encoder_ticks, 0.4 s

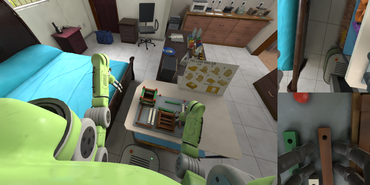R joints 7 -25 54 71 136 126 38, 431 -242 26, 0 0 -100, 1 100 0, 28, tips 19 -22 147, 18 22 147, -18 22 147, -18 -22 147. L joints 21 -16 92 39 114 155 -167, 471 347 214, 0 0 -100, 18 -98 0, 126, tips 18 74 147, 18 -74 147, -18 -74 147, -18 74 147. Torso joints 748. Base. Camera 103 20 785, 56 16 -81, 27 -96 0
2133,1769,2668,2861,3590,3486,2484,28,19,-22,147,18,22,147,-18,22,147,-18,-22,147,2287,1865,3098,2496,3344,3813,153,126,18,74,147,18,-74,147,-18,-74,147,-18,74,147,748,0,0,2048

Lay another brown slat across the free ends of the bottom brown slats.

2133,1774,2664,2857,3591,3482,2486,22,19,-18,147,18,18,147,-18,17,147,-18,-17,147,2286,1866,3097,2495,3344,3812,153,126,18,74,147,18,-74,147,-18,-74,147,-18,74,147,748,0,0,2048
